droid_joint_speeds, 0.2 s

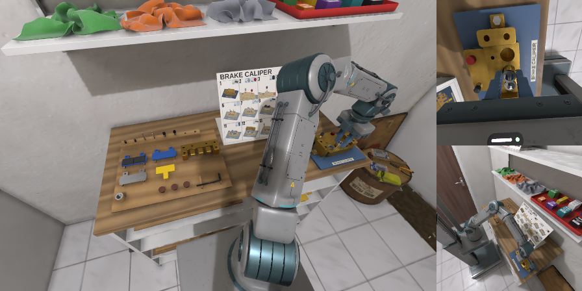R joints 26 45 -53 88 38 67 4, 348 -480 73, 0 1 -100, -100 0 0, 24. Torso joints 462. Base. Head -15 49. Camera -1 129 611, 64 -17 -75, -26 -96 0

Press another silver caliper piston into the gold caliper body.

[0.01, 0.03, 0.03, 0.02, 0.02, -0.05, -0.01, 0.99, 0.000, 0.000, 0.000, 0.00, 0.00, 0.00]
